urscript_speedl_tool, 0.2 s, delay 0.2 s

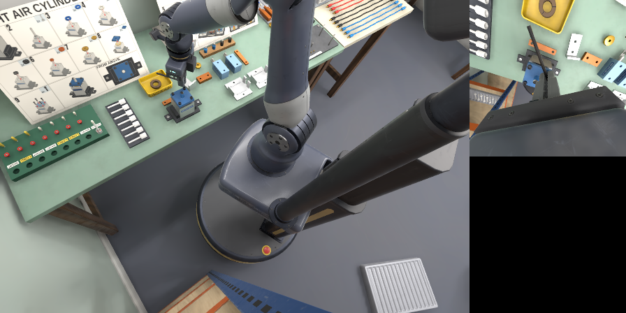R -81 688 550, 0 100 0, 27 0 96, 4. Base. Camera 1608, 12 91 39, 99 -13 0

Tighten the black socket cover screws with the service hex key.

speedl(in_tool([0.001, 0.005, 0.001, 0.00, 0.01, 0.75]), a=5)
rq_move(255)
set_base([0.000, 0.000, 0.00])
